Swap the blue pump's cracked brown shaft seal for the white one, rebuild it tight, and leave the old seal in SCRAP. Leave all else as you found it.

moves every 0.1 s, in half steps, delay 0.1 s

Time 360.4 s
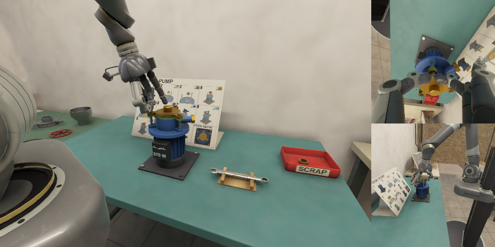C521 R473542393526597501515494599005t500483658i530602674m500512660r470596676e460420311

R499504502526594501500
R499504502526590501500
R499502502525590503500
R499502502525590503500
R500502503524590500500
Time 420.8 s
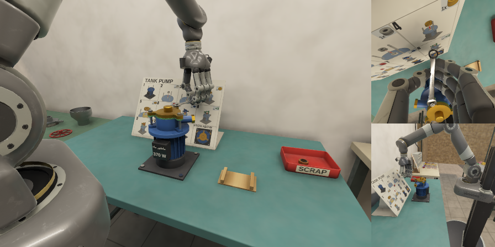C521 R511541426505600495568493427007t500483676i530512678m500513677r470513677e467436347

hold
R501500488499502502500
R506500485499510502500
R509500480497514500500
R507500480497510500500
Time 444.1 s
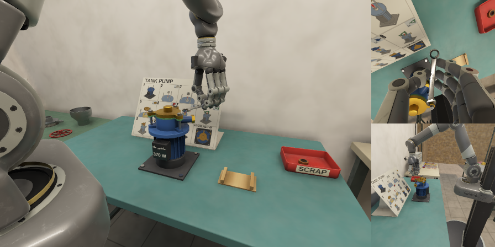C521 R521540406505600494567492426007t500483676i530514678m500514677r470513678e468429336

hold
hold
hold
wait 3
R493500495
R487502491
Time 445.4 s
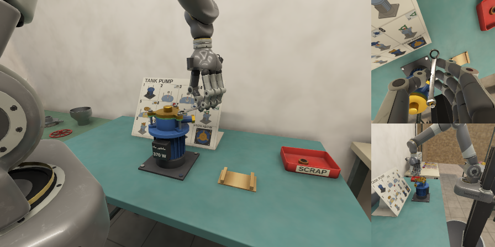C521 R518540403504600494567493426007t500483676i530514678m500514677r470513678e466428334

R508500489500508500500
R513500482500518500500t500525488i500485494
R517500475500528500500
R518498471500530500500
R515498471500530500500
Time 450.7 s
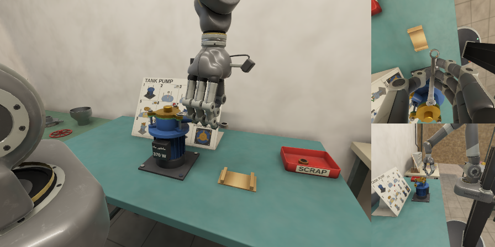C521 R518540366495600495437493423007t500483676i530514678m500514677r470513678e459420314

R513496495
R511492495
R513484506502488501500
R519474525502470501500
R523476550501448498500
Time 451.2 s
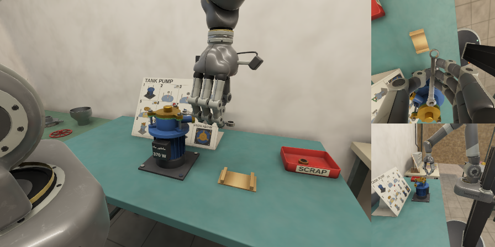C521 R522538366495600495440493420007t500483676i530514678m500514677r470513678e460420314

R525488576501426498500
R520496590501414498500
R509500595501410498500
R495500594501410498500
R479502593500410500500
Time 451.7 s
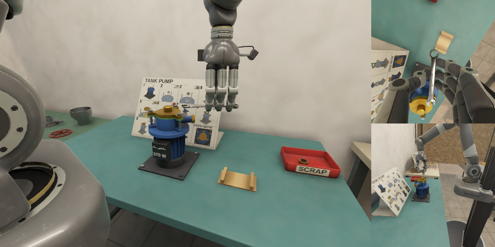C521 R527535387499600494506494400007t500483676i530514678m500514677r470513678e465425326

R474512579500422500500
R477524554500442500500
R484524530500464500500
R494510513501486498500
hold
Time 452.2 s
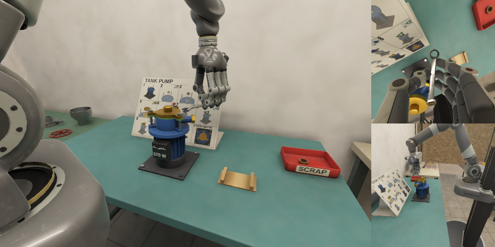C521 R522540405504600493565492425007t500483676i530514678m500514677r470513678e467430336

R500498497
hold
hold
hold
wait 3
R496502495
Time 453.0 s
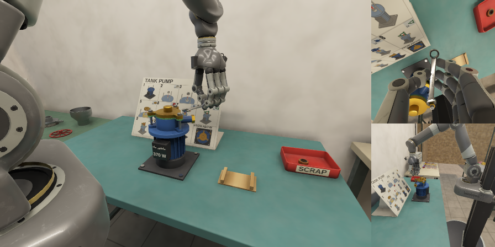C521 R521540405504600494565493424007t500483676i530514678m500514677r470513678e467429336

R491504489
R486504488
R487502491
R492500494
R497500493499502502500
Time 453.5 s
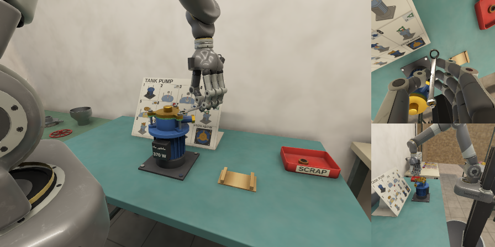C521 R519540403504600494565493424007t500483676i530514678m500514677r470513678e466428334

R504500491499506502500
R508500489500510500500
R513500482500518500500
R517500475500526500500
R517500473500530500500
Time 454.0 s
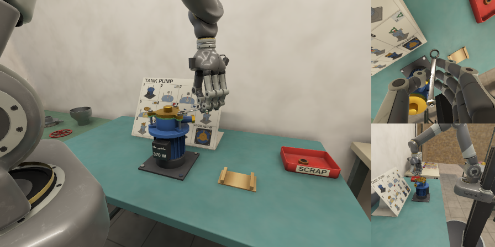C521 R521541399503600493553493416007t500483676i530514678m500514677r470513678e466428333

R514500473500528500500
R509500477500522500500i500484493
R503498482500514500500
R496498488500508500500
R494500491498504499500
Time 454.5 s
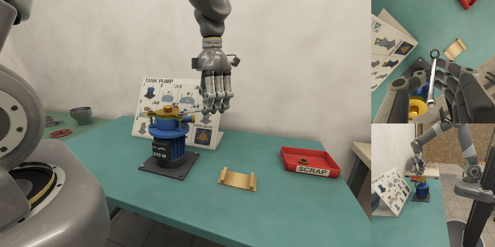C521 R523541393501600493536493407007t500483676i530514678m500514677r470513677e465426330

R496500495
R498500499500500500500
hold
hold
R498498499
R496498495500502500500
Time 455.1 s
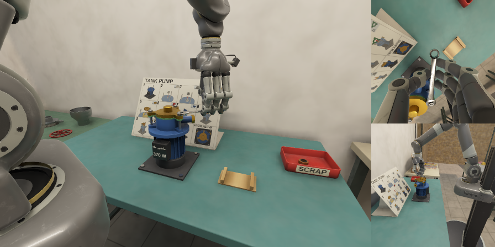C521 R522541393502600493535493407007t500483676i530514678m500514677r470513677e465426330

R500500486500514500500
R504500476500526500500
R506500470499532502500
R507500466499532502500
R502500465500534500500
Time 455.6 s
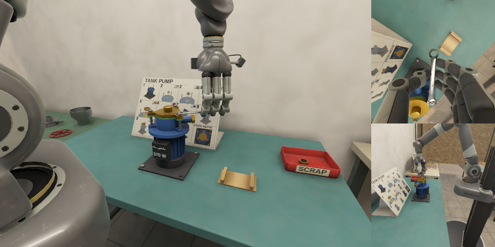C521 R523541388500600493516493401007t500483676i530513678m500513677r470513678e464425328

R501500467500532500500
R501500478499520502500
hold
hold
hold
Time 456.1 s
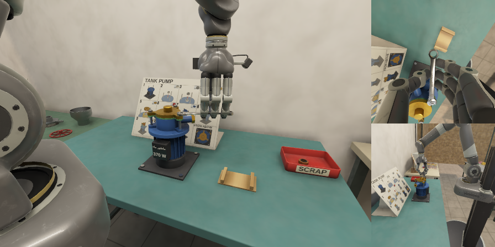C521 R523541383498600493497493400007t500483676i530513678m500513677r470514678e464424326

R499500484500510500500
R499500477500518500500
R498500482498514499500
hold
hold
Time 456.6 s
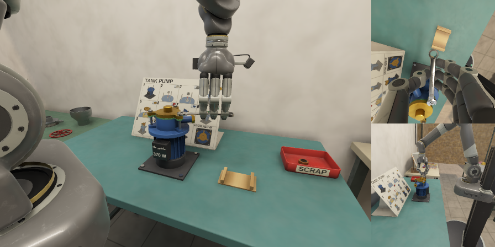C521 R523541381499600493489493401007t500483676i530513678m500513677r470514678e463424325

R498500486499508502500i500487494m500489496r500486494
R497500481499516502500
R497500483500512500500
hold
hold
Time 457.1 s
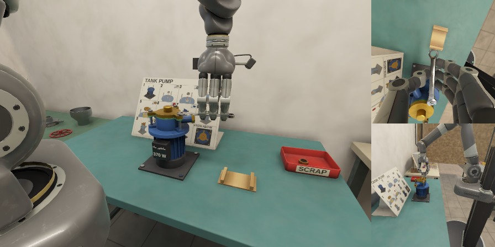C521 R523541379498600494481493402007t500483676i530513678m500513677r470513678e463423323

hold
R496500485499508502500
R495500479499516502500
hold
hold
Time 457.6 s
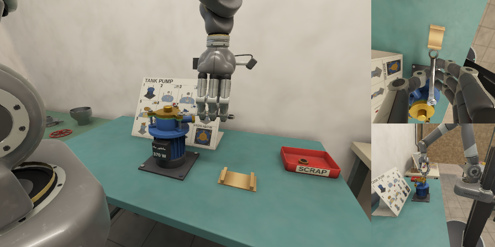C521 R523540377497600494474493404007t500483676i530513678m500513677r470513678e462423322

R497502493
hold
R496500492500504500500
R495500487500510500500
R492500480499516502500
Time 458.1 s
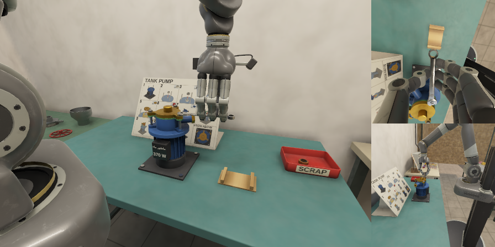C521 R523541376497600494471494404007t500483676i530512677m500513677r470514678e462422322

R494500484497512500500
hold
hold
R495502487499508502500
R493502483499514502500
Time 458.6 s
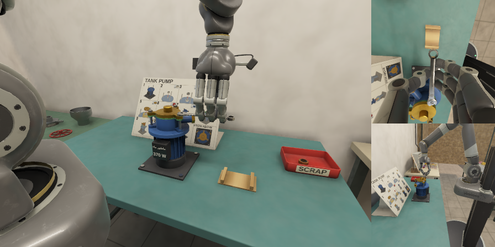C521 R522541375496600494464493407007t500483676i530512677m500513677r470513678e461422321

R493500485i500488496
hold
hold
hold
R494500488500508500500
R491500481500516500500
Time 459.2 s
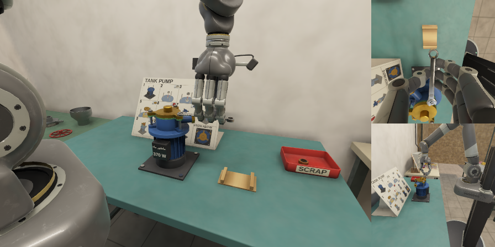C521 R522541374496600494461493408007t500483676i530512678m500513677r470513678e461422320

R491500484
R494500491499504502500
hold
hold
R494500488499508502500
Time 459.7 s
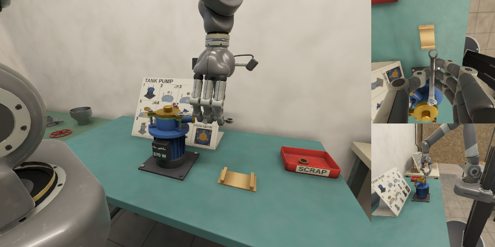C521 R521541372496600494454493411007t500483676i530512678m500513677r470513678e460421318

R490502483499514502500
hold
R494500491
hold
hold
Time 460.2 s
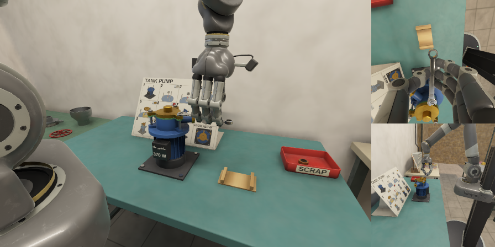C521 R520541371495600495449493414007t500482676i530512678m500513677r470513678e460421317

R492500487500508500500
R489500485499514502500
R490500486499510502500
hold
hold
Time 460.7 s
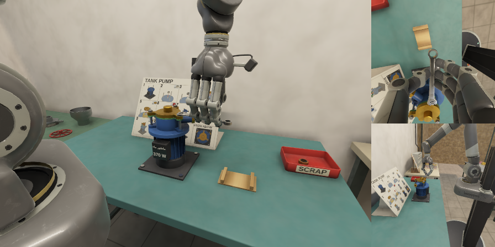C521 R520541369495600495444493417007t500482676i530512678m500513677r470513678e459420316

R500500503499488502500
R506500512499476502500
R505500511500482500500
R500500503500494500500
R498500499
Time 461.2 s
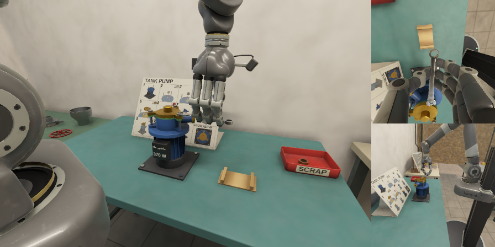C521 R520541371496600494454493412007t500483676i530513679m500513678r470513678e460421318

R500500500t500526487i500486494
hold
R506498499
R511498498
R515498496
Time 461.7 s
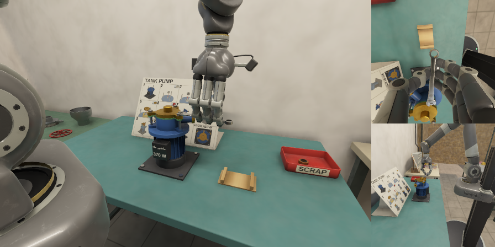C521 R521541371496600494454493412007t500483676i530513679m500513678r470513677e461421319

R515498496
R512494496
R511490498
R516490494
R525496493500498500500
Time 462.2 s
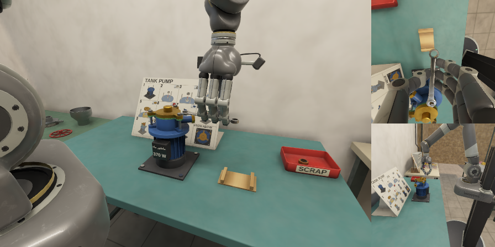C521 R525539370495600494454493412007t500483676i530513678m500513678r470513678e462422319

R541526490500496500500
R552558488500492500500
R558578487500490500500
R555582487501490498500
R550584488501488498500
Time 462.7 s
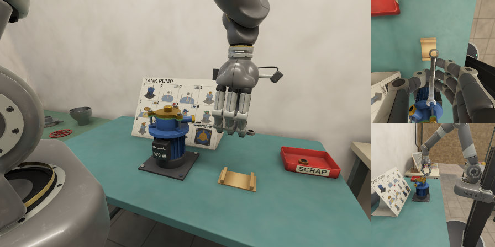C521 R536550367495600493459492409007t500483676i530513678m500513678r470513678e470426328

R544584489501488498500
R536584491501490498500e554538528
R525580496501492498500
R514564498
R504544501501498498500
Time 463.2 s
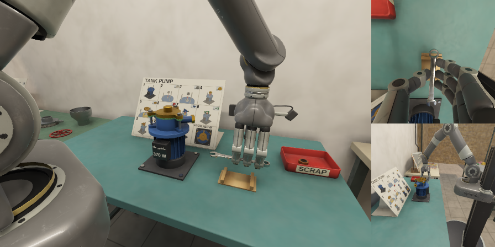C521 R548575365496600493468492406007t500483676i530513678m500513678r470513678e486439340

R500522500
hold
hold
hold
hold
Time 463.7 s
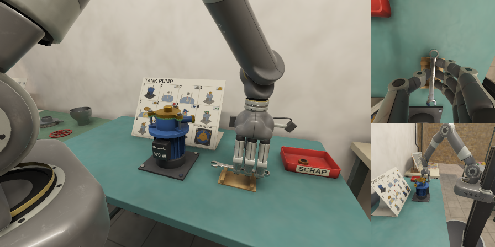C521 R548580365497600493469492405007t500483676i530513678m500513678r470513678e487440340

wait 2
R501508498
R501516498
R501520498
R500520500
R500516500
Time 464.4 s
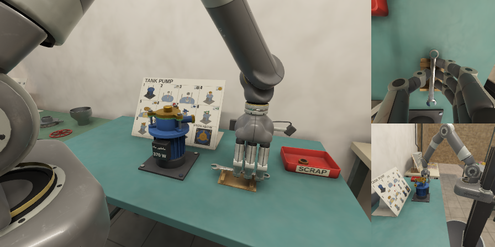C521 R548583364497600493469492405007t500483676i530513678m500513678r470513678e489442342

R500512500
hold
hold
hold
R500500500t500513495i500493497m500494498r500493498
Rt500501500i500499500m500499500r500499500
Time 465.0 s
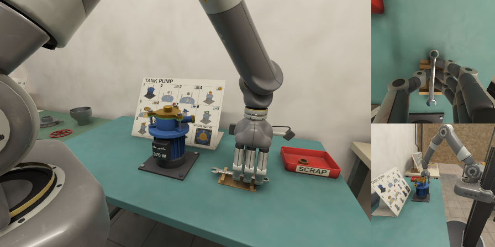C521 R548585364497600493469492405007t500483676i530513678m500513678r470513678e490443343

Rt500498500i500501500m500501500r500501500
Rt500497500i500503500m500503500r500502500
Rt500497499i500504499m500504499r500504499
Rt500493499i500510499m500508499r500508499
R500494500t500492499m500507500r500507500
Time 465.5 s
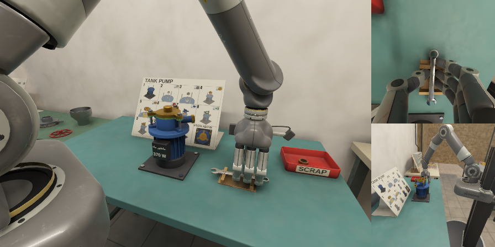C521 R548585365497600493469492405014t500479676i530517678m500517678r470517678e490443343

R500486500t500495500i500506500
R500474500t500499500
R500464500r500501500
R500450500
R501440498
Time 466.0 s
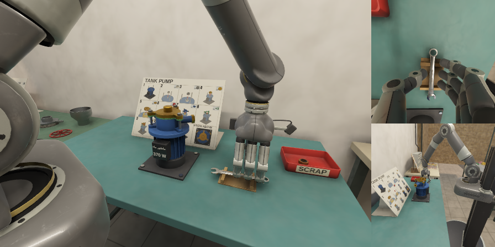C521 R548580365497600493469493405025t500474676i530524678m500523678r470523678e487440341

R501436498
R500436500
R499436502
R500436500
R501436498
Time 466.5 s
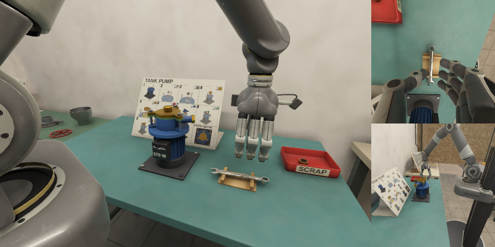C521 R548562365497600494469493405025t500474675i530524678m500523678r470523678e480433334

R500442500
R500466500
R500490500
hold
hold
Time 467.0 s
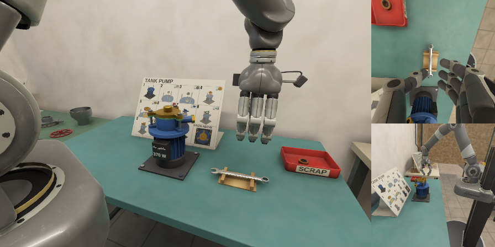C521 R548550364497600493469493405025t500474675i530524678m500523678r470523678e476429330

hold
hold
hold
hold
hold
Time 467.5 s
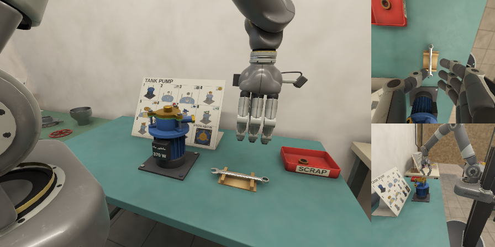C521 R548551364497600493469492405025t500474675i530524678m500523678r470523678e476429330

hold
hold
hold
hold
hold
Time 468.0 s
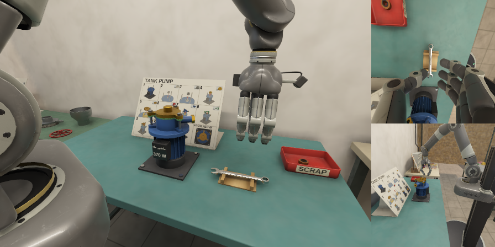C521 R548551364497600493469492405025t500474675i530524678m500523678r470523678e476429330

done
